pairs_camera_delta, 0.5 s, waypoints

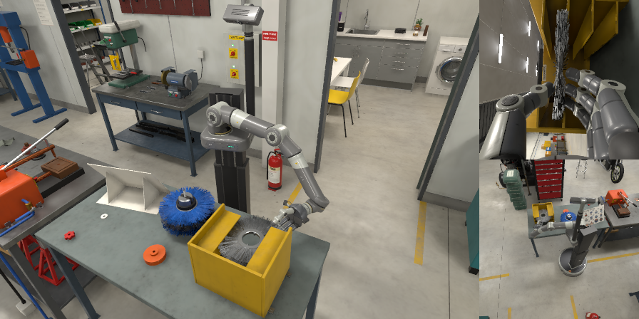R 164 306 1382, -84 33 -44, 4 84 54, 16, tips 0 -20 175, 30 20 178, 0 19 178, -30 20 178. Base. Camera 1192, -4 -83 -55

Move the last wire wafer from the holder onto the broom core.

position x=+1 y=+1 z=-1 rotation rx=+0.0 ry=-0.5 rz=-0.1 grip=+10 thumb thumb_x=+0 thumb_y=-6 thumb_z=+0 index index_x=+0 index_y=+6 index_z=+0 middle middle_x=+0 middle_y=+6 middle_z=+0 ring ring_x=+0 ring_y=+6 ring_z=+0
